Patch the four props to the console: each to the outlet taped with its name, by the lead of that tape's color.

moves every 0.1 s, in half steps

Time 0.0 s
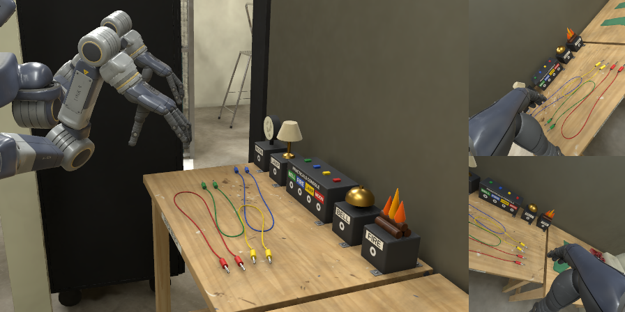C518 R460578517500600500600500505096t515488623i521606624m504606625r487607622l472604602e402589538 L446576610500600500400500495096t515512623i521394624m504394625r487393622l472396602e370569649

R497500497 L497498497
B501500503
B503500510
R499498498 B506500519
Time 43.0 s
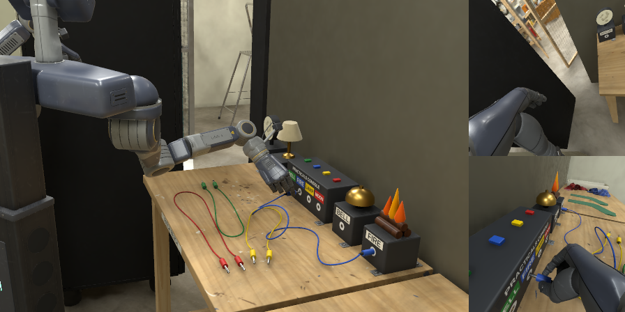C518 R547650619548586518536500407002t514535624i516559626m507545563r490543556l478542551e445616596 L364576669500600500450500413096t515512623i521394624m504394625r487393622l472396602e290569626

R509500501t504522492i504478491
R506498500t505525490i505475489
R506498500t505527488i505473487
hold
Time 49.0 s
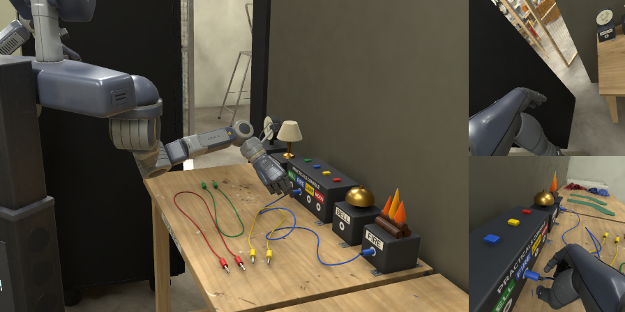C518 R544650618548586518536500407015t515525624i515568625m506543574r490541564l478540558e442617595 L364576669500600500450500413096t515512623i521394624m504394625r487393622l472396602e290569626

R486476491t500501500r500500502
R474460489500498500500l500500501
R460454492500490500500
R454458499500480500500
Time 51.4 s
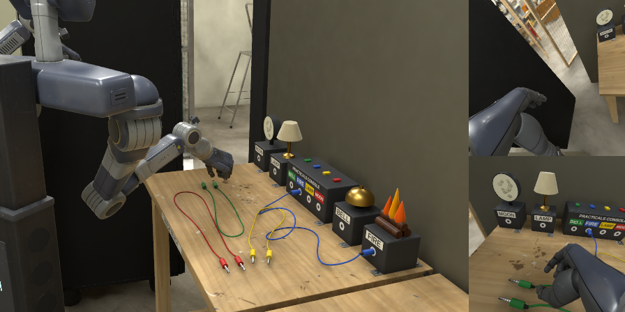C518 R489645641490587549599503516014t515526624i515568625m506543574r490540566l479539560e413635566 L364576669500600500450500413096t515512623i521394624m504394625r487393622l472396602e290569626

R489502504
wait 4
R501500497
hold
R501500497
hold
hold
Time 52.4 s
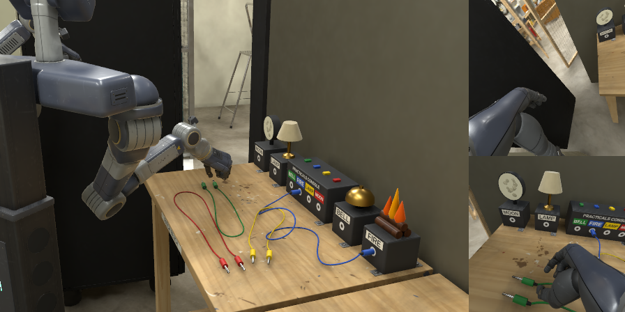C518 R488646641489587549598503517014t515526624i515568625m506543574r490540566l479539560e413635566 L364576669500600500450500413096t515512623i521394624m504394625r487393622l472396602e290569626

R500508515500498500500
R497518531500496500500
R494530539500494500500
R495538536500494500500
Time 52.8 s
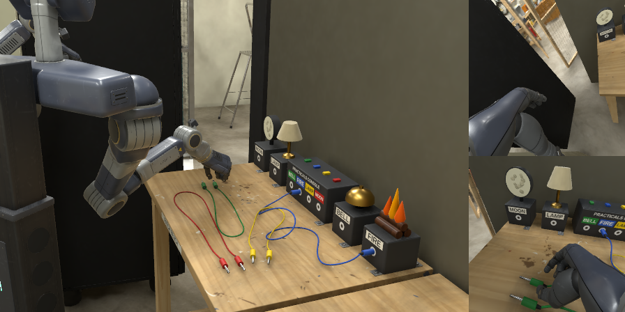C518 R487651648487587548598503521014t515526624i515568625m506543574r490540566l479539560e414635567 L364576669500600500450500413096t515512623i521394624m504394625r487393622l472396602e290569626

R498542522
R499540507
R499530498
R499518498
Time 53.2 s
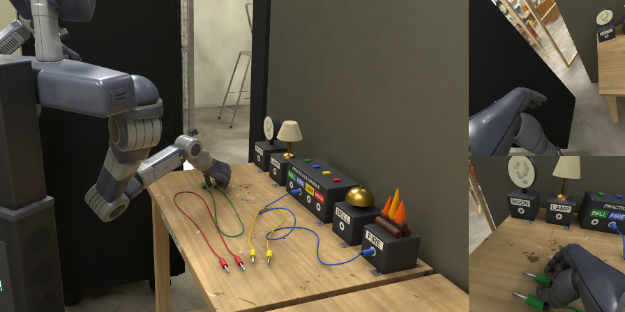C518 R487658650487587548598503521014t515526624i515567625m506543574r490540566l479539560e416637566 L364576669500600500450500413096t515512623i521394624m504394625r487393622l472396602e290569626

hold
R499508498
Ri500500501
hold
Rt500503501i500498501
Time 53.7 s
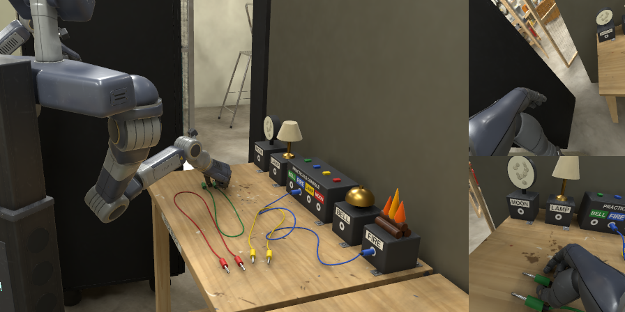C518 R487658650488586549598502521013t515526624i516566625m506543574r490540566l479539560e416637565 L364576669500600500450500413096t515512623i521394624m504394625r487393622l472396602e290569626

Rt500504500i500496500
Rt500504500i500495500
R497508499t500505500i500494500
Ri500494500
